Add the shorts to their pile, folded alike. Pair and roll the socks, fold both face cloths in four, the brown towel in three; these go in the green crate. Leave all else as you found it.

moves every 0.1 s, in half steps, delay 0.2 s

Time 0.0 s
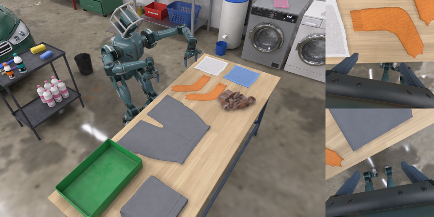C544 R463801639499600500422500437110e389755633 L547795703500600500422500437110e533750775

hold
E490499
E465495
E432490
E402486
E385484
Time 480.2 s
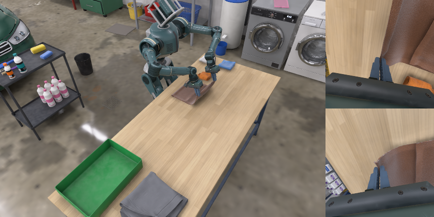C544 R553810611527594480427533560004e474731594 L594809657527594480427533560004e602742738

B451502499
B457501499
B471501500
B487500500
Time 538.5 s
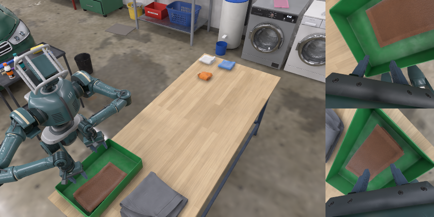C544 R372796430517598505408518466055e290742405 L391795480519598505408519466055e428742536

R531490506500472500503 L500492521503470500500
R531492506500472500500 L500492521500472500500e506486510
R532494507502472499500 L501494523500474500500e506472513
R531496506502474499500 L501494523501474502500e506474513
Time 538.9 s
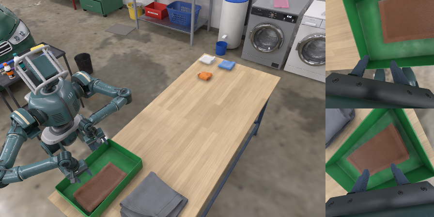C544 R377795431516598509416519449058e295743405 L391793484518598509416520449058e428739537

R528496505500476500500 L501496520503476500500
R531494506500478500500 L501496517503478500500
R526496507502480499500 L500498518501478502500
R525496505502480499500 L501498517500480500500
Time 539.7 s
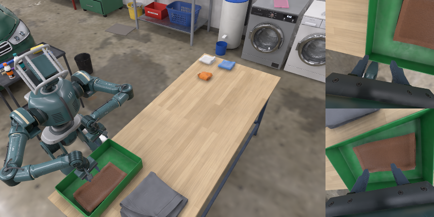C544 R390793433512598516438520424058e309742407 L391792493513598516438521425058e431735542

R503500500500496500500
hold
hold
hold
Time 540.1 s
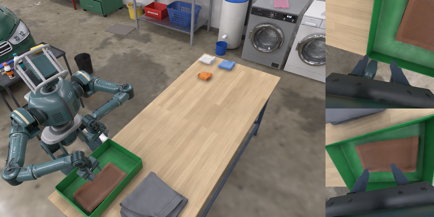C544 R391793434512598517443521421058e311743408 L391792494512598517442521421058e431735544

hold
B500502500
B500503500
B500504500
B500505500
B500506500
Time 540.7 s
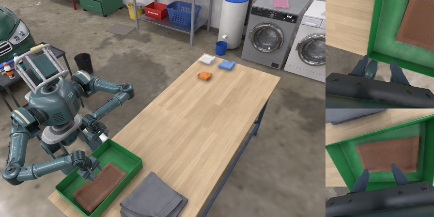C544 R392793434512598517443521421058e312743408 L392792495512598517442521422058e432736544

B500507500
B500508500
B500509500
B500511500
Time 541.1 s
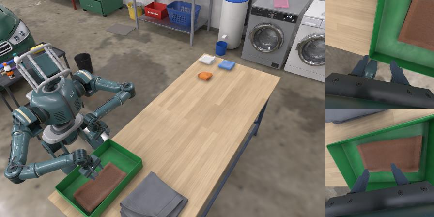C544 R394793436512598517443521421058e313743410 L393792497512598517442521422058e433735546

B500512500
B500513500
B499513500
B499514500
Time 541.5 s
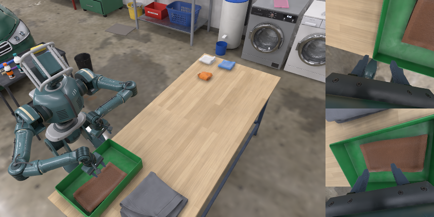C544 R397793440512598517443521421058e316743414 L396792501512598517442521422058e436735550

B500516500
B500517500
B500518500
R500500500 B500519500
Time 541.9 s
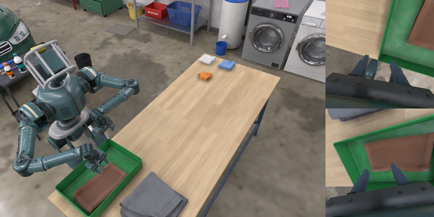C544 R400793446512598517443521421058e320743419 L400792506512598517442521422058e439735555

B500520500
B500521500
B500522500
B500522500
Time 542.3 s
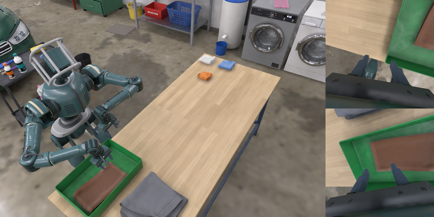C544 R405793452512598517443521421058e325743426 L405792513512598517442521422058e444735561

B499524500
B499524500
B500525500
B500526500
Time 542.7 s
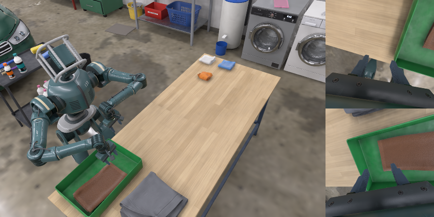C544 R411793460512598517443521421058e330743433 L411792521512598517442521422058e450735569

B500528500
B500528500
B500529500
B499530500
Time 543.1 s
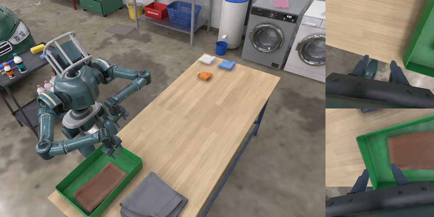C544 R418793470512598517443521421058e337743443 L418792530512598517442521422058e457736578

B499531500
B500531500
B500532500
B500533500
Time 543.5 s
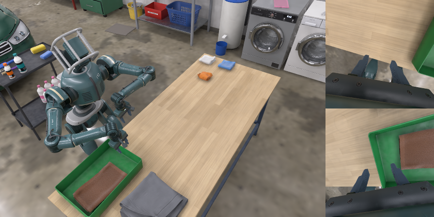C544 R426793480512598517443521421058e345743453 L426792541512598517442521422058e465736589

B499533500
B499534500
B500534500
B500535500
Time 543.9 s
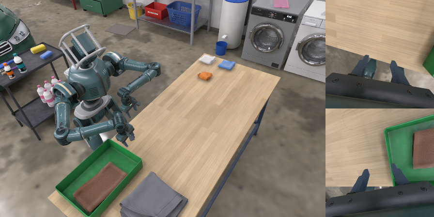C544 R434793492512598517443521421058e353743464 L434792552512598517442521422058e473735600

L500500500 B500536500
B499537500
B499537499
B500538499
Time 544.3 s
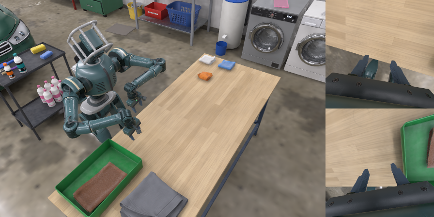C544 R444793504512598517443521421058e362743477 L443792564512598517442521422058e482736612

B500539500
B500538501
B499538500
B499539500
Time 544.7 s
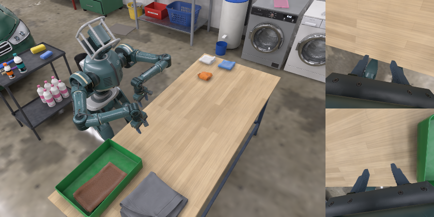C544 R454793517512598517443521421058e372743490 L453792578512598517442521422058e492735625

B499539500
B500540500
B500541500
B500541500
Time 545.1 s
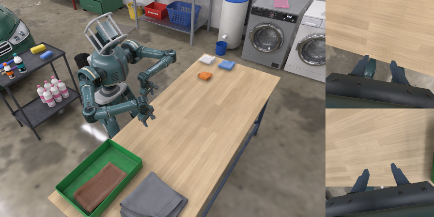C544 R463793531512598517443521421058e382743504 L463792592512598517442521422058e502735639

B499541500
B499541500
B500541500
B500541500
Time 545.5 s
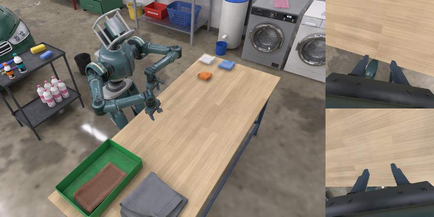C544 R474793545512598517443521421058e393743518 L474792606512598517442521422058e512735653

B500541500
B499542500
B499542500
B500542500
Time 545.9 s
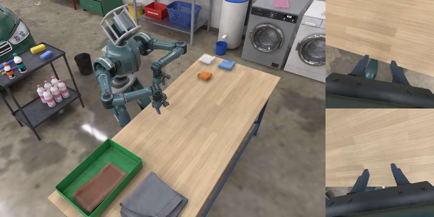C544 R485793560512598517443521421058e403743532 L484792620512598517442521422058e523735668

B500542499
B500542499
B499542500
B499542500
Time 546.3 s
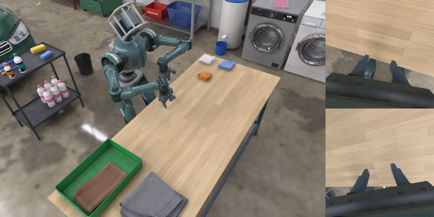C544 R495793574512598517443521421058e414743547 L495792635512598517441521422058e534735682

B499542500
B500541500
B500542500
B500541500
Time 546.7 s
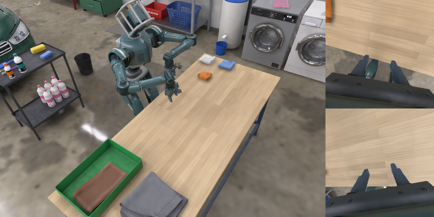C544 R506793589512598517443521421058e425743562 L506792649512598517441521422058e545735697

B499541500
B499540500
B499540500
B500540500
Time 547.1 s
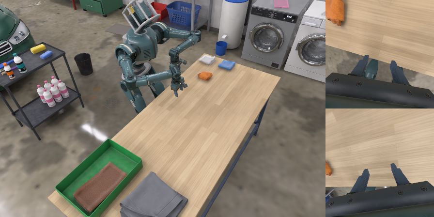C544 R517793604512598517443521421058e435743576 L517792664512598517441521422058e556735711

B500540500
B500539500
B499539500
B499538500
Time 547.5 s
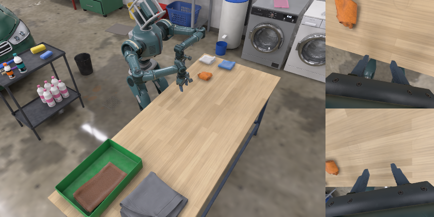C544 R529793619512598517443521421058e448743594 L528792679512598517441521422058e569735729

B500538500
B500537500
B500537500
B499537500
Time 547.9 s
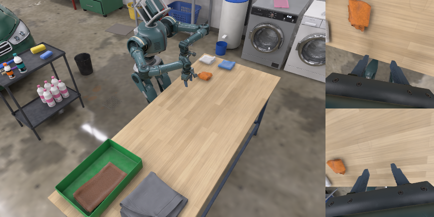C544 R537793631512598517443521421058e456743604 L537792691512598517441521422058e576735739

B499536500
B500535500
B500535500
B500534500
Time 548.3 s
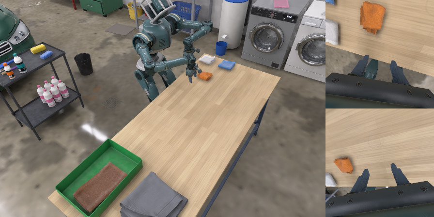C544 R547793644512598517443521421058e465743616 L546792704512598517441521422058e585735752

B499533500
B499533500
B500532500
B500531500
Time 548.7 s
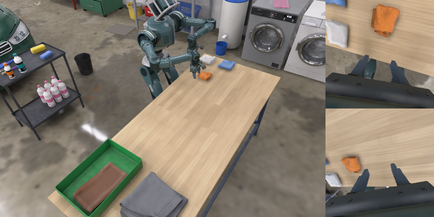C544 R555793655512598517443521421058e474743628 L555792716512598517441521422058e594735764

B500531500
B499530500
B500529500
B500528500
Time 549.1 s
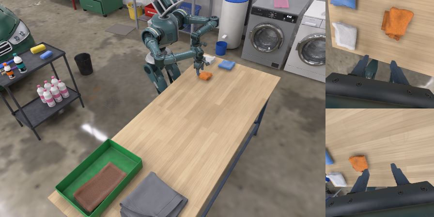C544 R564793666512598517443521421058e482743639 L563792727512598517441521422058e602735775

B500527500
B499526500
B499526500
B500525500
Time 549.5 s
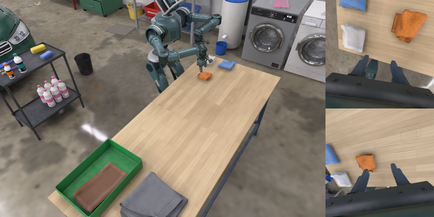C544 R571793676512598517443521421058e490743649 L570792736512598517441521422058e610735785

B500524500
B500523500
B500522500
B500521500
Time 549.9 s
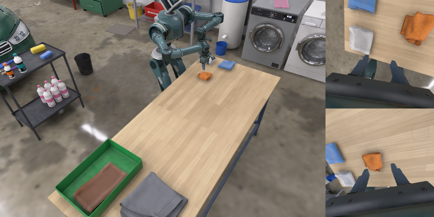C544 R577793685512598517443521421058e496743658 L577792745512598517441521422058e616735793

B500520500
B500519500
B500518499
B499517500
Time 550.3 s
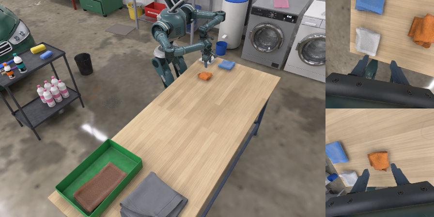C544 R583793692512598517443521421058e502743665 L582792752512598517441521422058e622735801

B499516500
B500514500
B500513500
B500513500
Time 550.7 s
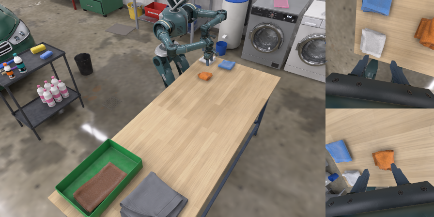C544 R587793698512598517442521421058e506743671 L586792758512598517441521422058e626735807

B500512500
B500511500
B500509500
B500508500
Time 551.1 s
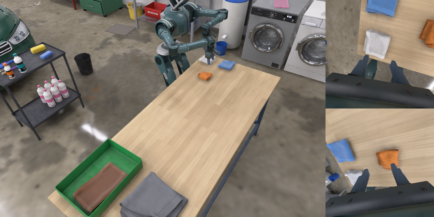C544 R590793702512598517442521421058e509743676 L590792762512598517441521422058e630735811

B500507500
B500506500
B500505500
B500504500
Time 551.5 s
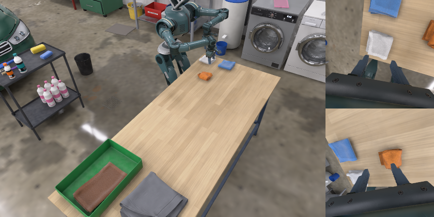C544 R592793705512598517442521421058e512743679 L592792765512598517441521422058e632735814

B500503500
hold
hold
hold
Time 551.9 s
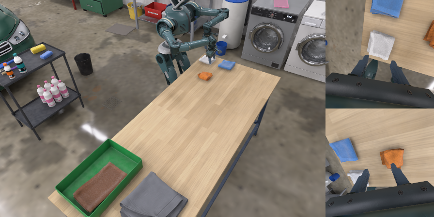C544 R593793706512598517442521421058e513743680 L593792766512598517441521422058e633735816

R512504508502500499500 L497506497502500499500
R527510519 L496514495
R535516526503500497500 L495520494503500497500
R538518526503500497500 L495522494503500497500
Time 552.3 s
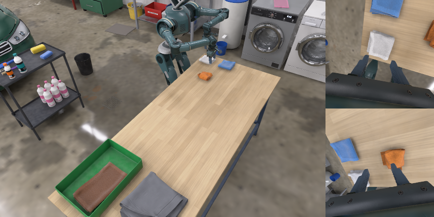C544 R595793707512598518443522421058e513743681 L592792766513598518441522422058e633736815

R540518529503500497500 L492524494503502497500
R543520532505500496500 L493526495503502497500
R546524532505500496500 L495528494505500496500
R546528532505498496500 L494530492505500496500
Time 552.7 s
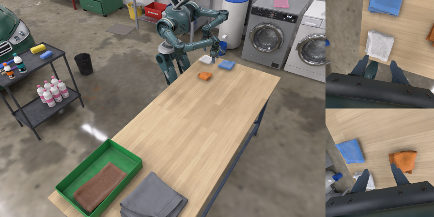C544 R603797713514597520443524421058e521745683 L591797765515597520441525423058e631738812

R547532534505498496500 L494534492505502496500
R546532532505500496500 L495534494505502496500
R543532532506500495500 L495536497505500496500
R541534530506500495497 L496538498505500496500
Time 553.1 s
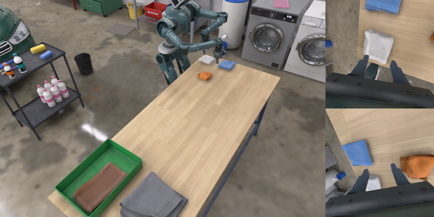C544 R613803720516596524444529422058e530749688 L590804763518596523442529424058e629741808

R540536529505500496500 L496538498506502495500
R536538527505500496500 L497538497506502495497
R531538524503500495500 L499536498505500496500
R527538522503500495500 L499536498503500497500
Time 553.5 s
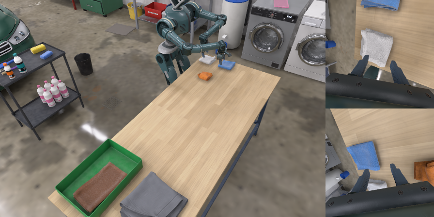C544 R623812728519594528445534423055e539755695 L589814763522593528442535426057e625747803

R525538521505498496500 L500536500503500497500
R523540518 L501536502503500497500
R520538514503500497500 L503532503
R516538516503500497500 L503532503502500499500e495512497
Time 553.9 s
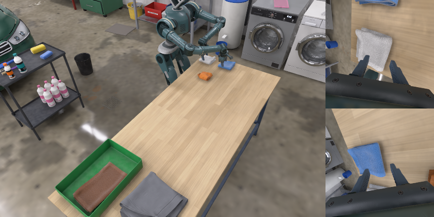C544 R628819732521593531447537424055e542759699 L589820763523592530443538427055e624750801

R513534512503498497500 L501530504e496510498
R511532509 L501526504502500499500e496512498
R509528508502500499500 L503522503e497512500
R507524505502500499500 L503518503e498510501
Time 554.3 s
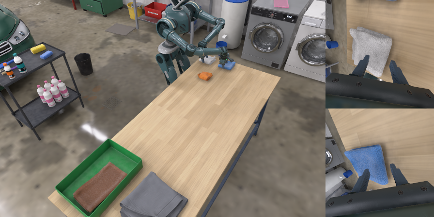C544 R631827735522592533448540424055e545763704 L590827763524592531443540428055e623753801

R504512505 L501512502e497502497
R501502502 Le499500498
L500500500502500499500
hold
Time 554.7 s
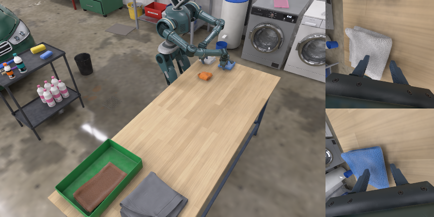C544 R632831736523591534448541425055e546766707 L590831764525592532444540428055e622755800

hold
hold
R500502500
R501504502 L501502502
R501506502 L501504502
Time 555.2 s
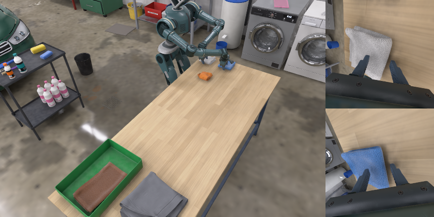C544 R632831736523591534448541425055e546766706 L590830764525591532444541428055e622755800

R501504502 L501506502
R501504502 L501504502
R501504502 L501504502
R501506502 L501504502
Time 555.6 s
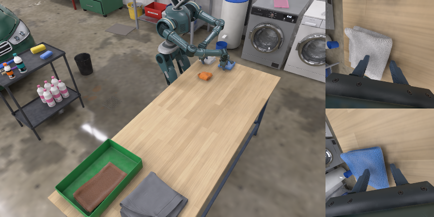C544 R632832736523591534448541425055e547766707 L590831764525591532444541428055e622755800

L501504502
R500502503
hold
hold
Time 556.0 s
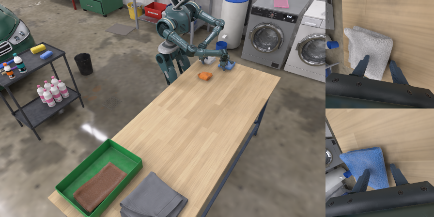C544 R633833736523591534448541425055e547766708 L590832765525591532444541428055e622756801

R500504503500500500495 L501502502500500500495
R502506506 L503504503
R505504506502500499493 L504506505500500500493
R505504506 L505506506
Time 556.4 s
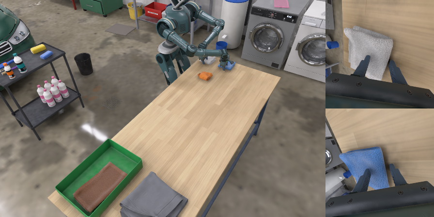C544 R632833737523592533448540424050e547766708 L591832765525591532444541428050e622756801

R504502505502500499494 L505504506500500500493
R504504505502500499500 L506504508503500497500
R505502503503500497493 L504502505503500497494
R505502506505500496500 L504504505506500498500
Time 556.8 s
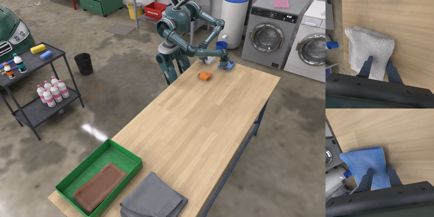C544 R633834738523591534449541425038e548767709 L591833766525591532444541428037e623756802

R504502505505500496494 L504502505506500498494
R504504505505500496500 L505504506505500496500
R504504502506500498493 L504502505505500496493
R504504505507500496500 L505504506506500495500
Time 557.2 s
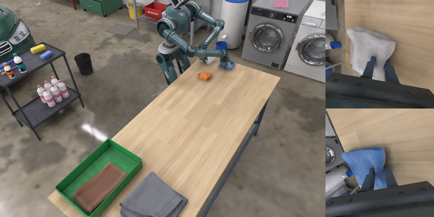C544 R634834739525590537450545426026e547768709 L592833767527590535445545430025e622756801

R504504505505500496493 L504504505506500495494
R504504505505500496500 L504504505505500496500
R503504503503500497491 L503504503502500499492
R501504502502500499491 L503504503502500499492
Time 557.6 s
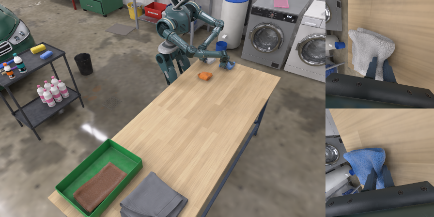C544 R635834740528587541451549428017e547769709 L593834768531587539446549431016e621757800

R500506500498500501493 L501502502500500500493
R500506500498500501494 L500504500500500500493
R500506500498500501494 L500504500500500500494
L500504500501500502494
